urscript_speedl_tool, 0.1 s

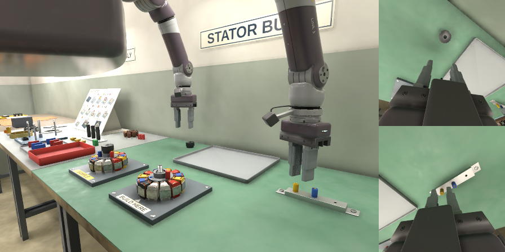R 257 203 496, -1 100 -1, 40 0 -92, 25. L -24 149 899, 0 100 -1, 92 0 -39, 46. Base. Camera 259, 0 17 99, 100 2 0

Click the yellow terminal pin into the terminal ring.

speedl(in_tool([-0.002, -0.002, 0.008, 0.00, 0.00, 0.00]), a=5) # right
rq_move(188) # right
speedl(in_tool([0.000, 0.000, 0.000, 0.00, 0.00, 0.00]), a=5) # left
rq_move(131) # left
set_base([0.000, 0.000, 0.00])
